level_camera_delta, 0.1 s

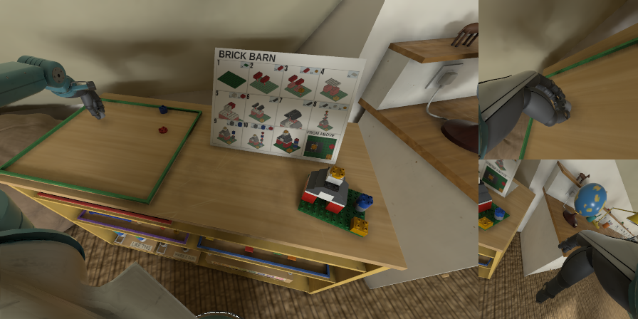R 455 258 -19, 0 100 0, 53 0 85, 96, tips 15 -12 123, 21 106 124, 4 106 125. L -531 403 583, 0 100 0, 35 0 -94, 23, tips 15 -27 124, 25 -65 125, 7 -66 125. Base. Head 32 49. Camera 457, 0 76 66, 100 0 0

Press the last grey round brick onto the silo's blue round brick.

R500500500 L547480477500505499485t503473490i497515495m499514494
